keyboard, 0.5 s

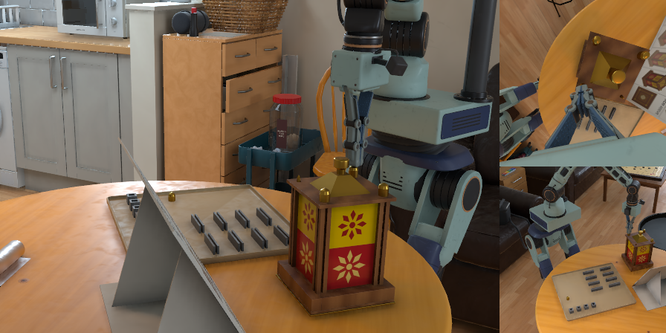R 189 307 1105, 0 100 0, -65 0 -76, 0. Base. Camera 535, 1 29 96, 100 -2 0

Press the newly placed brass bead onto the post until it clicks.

> r1 z25
